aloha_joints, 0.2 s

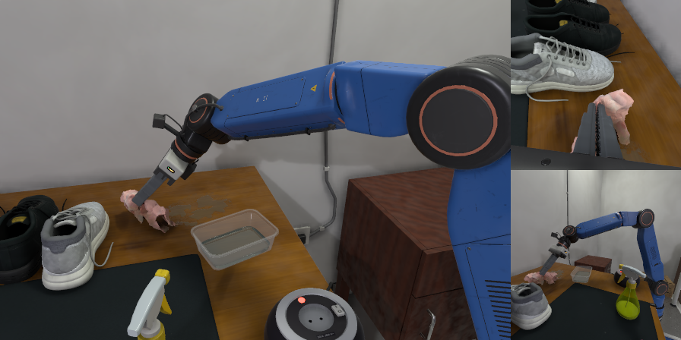R joints 58 20 90 -141 -41 -62, 817 -742 86, 63 -23 -74, -34 -94 0, 3. Camera 772 84 562, -25 -86 -45, -96 27 1
[1.020, 0.354, 1.573, -2.455, -0.723, -1.082, 0.02]

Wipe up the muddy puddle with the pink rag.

[1.015, 0.342, 1.535, -2.487, -0.761, -1.033, 0.04]
